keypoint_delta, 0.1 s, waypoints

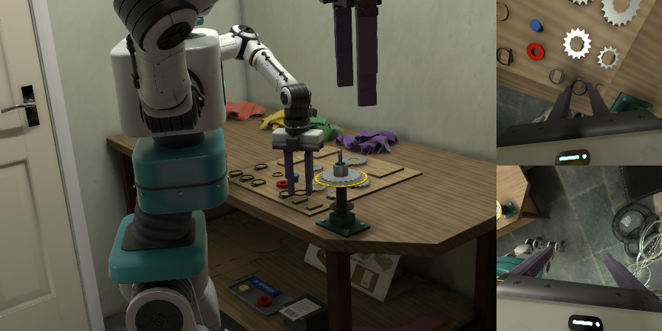R 140 190 885, 0 100 0, 6 0 -100, 128. L 93 604 1561, -1 100 0, 91 1 -41, 40. Base. Camera 650, -3 32 95, 100 8 0

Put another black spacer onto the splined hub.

R500500499 L515440474492501505509501497 B500500500
